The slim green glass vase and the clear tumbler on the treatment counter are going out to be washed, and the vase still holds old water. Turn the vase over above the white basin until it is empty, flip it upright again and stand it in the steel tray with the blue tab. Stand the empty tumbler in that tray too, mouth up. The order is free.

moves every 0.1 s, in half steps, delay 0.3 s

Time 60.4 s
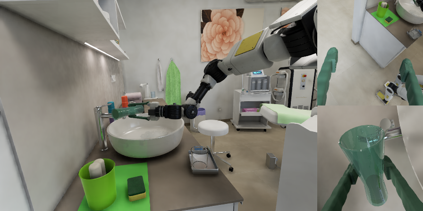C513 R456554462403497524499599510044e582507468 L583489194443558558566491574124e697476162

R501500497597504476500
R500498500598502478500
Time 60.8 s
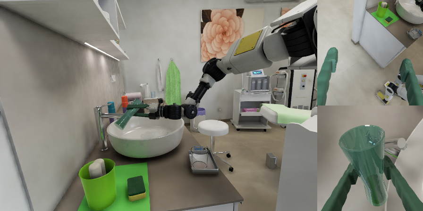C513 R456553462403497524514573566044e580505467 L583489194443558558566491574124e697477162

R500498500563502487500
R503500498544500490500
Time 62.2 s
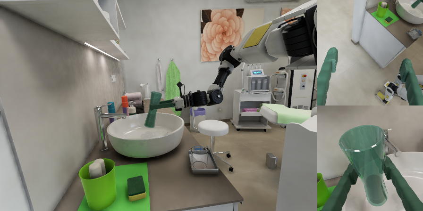C513 R495546450401511504504500600044e614486481 L583489194443558558566491574124e697477162

R611500479499478488500e608446489
R611512479501478487500
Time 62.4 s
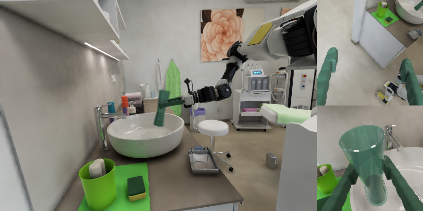C513 R506544447401516497497500600044e626480482 L583489194443558558566491574124e697477162

R608530479503480486500
R602546476503480486500
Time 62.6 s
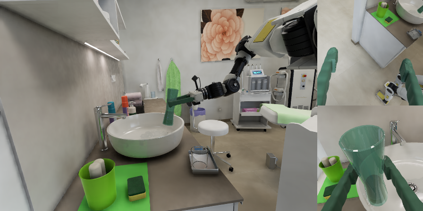C513 R518544445403520490490500599044e638474481 L583489194443558558566491574124e697476162

R591564471502480489500e514486496
R580578469502482489500e492508503
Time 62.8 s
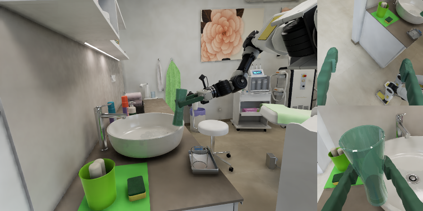C513 R529546443405525483483500598044e645469479 L583489194443558558566491574124e697477162

R565588464501486490500e454526514
R553594465502488492500e412542520
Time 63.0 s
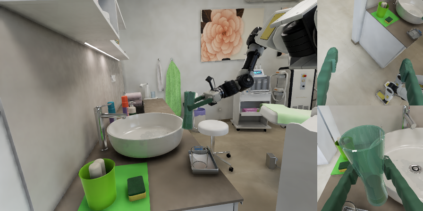C513 R539552440407530477476500597044e647467478 L583489194443558558566491574124e697477162

R538590467503490493500e394554517
R527580472501492494500e404558511
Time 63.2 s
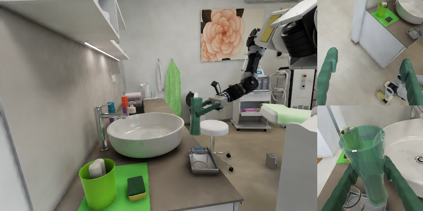C513 R546561436410533472471500596044e642469479 L583489194443558558566491574124e697477162

R516558480499496496500e429552501
R509538489e452538500
